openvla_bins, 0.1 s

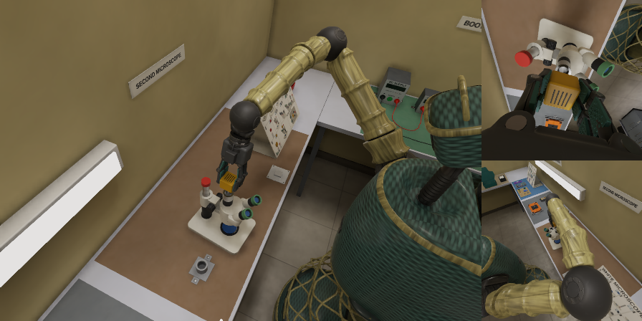R -34 62 934, -20 80 56, 87 41 -28, 47. Base. Camera 1020, 7 -69 -72

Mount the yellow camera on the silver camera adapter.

128 130 131 129 128 128 72 128 128 128
